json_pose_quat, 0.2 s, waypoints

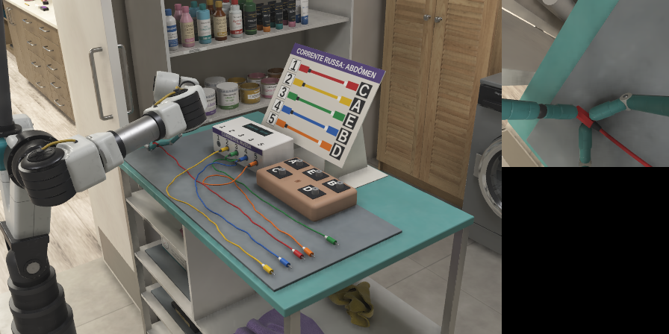R 540 338 14, -3 42 -91, 7 -90 -42, 15, tips 0 -17 167, 10 6 167, -11 6 166. Base. Camera -175 -1384 832, 49 75 -44, 83 -56 -4
{"arm": {"position": [0.540, 0.338, 0.014], "rotation": [0.217, -0.975, -0.039, 0.008], "gripper": 0.015, "thumb": [0.000, -0.017, 0.167], "index": [0.010, 0.006, 0.167], "middle": [-0.011, 0.006, 0.166]}, "base": [0.000, 0.000, 0.000]}

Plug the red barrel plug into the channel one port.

{"arm": {"position": [0.541, 0.337, 0.017], "rotation": [0.217, -0.976, -0.035, 0.008], "gripper": 0.000, "thumb": [0.000, -0.011, 0.163], "index": [0.002, 0.001, 0.162], "middle": [-0.003, 0.001, 0.162]}}
